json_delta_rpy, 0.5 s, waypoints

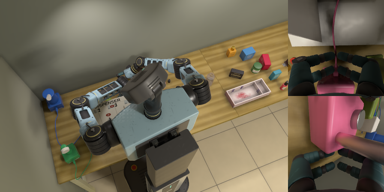R 551 -23 37, 12 71 -70, -2 70 71, 5, tips 19 -10 109, 19 11 110, -19 10 109, -19 -10 109. L 401 -1 20, -6 1 -100, 18 98 0, 3, tips 19 10 109, 19 -10 109, -19 -10 109, -19 11 109. Base. Camera -298 184 1472, 42 -18 -89, -45 -89 -3

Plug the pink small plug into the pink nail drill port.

{"right": {"position": {"x": 0.8, "y": 0.1, "z": -0.1}, "rotation": {"roll": -0.1, "pitch": -0.1, "yaw": -0.1}, "grip": 0.04, "thumb": {"thumb_x": 0.0, "thumb_y": -0.2, "thumb_z": 0.1}, "index": {"index_x": 0.0, "index_y": -1.2, "index_z": -0.2}, "middle": {"middle_x": 0.0, "middle_y": 0.2, "middle_z": 0.2}, "ring": {"ring_x": 0.0, "ring_y": -0.2, "ring_z": 0.2}}, "left": {"position": {"x": -1.4, "y": 0.5, "z": -0.1}, "grip": 0.18, "thumb": {"thumb_x": 0.0, "thumb_y": 10.0, "thumb_z": 0.0}, "index": {"index_x": 0.0, "index_y": -10.5, "index_z": 0.0}, "middle": {"middle_x": 0.0, "middle_y": 12.5, "middle_z": -18.0}, "ring": {"ring_x": 0.0, "ring_y": -12.5, "ring_z": -18.0}}, "base": {"forward": -0.1, "left": 0.0, "turn_left": 0.0}}
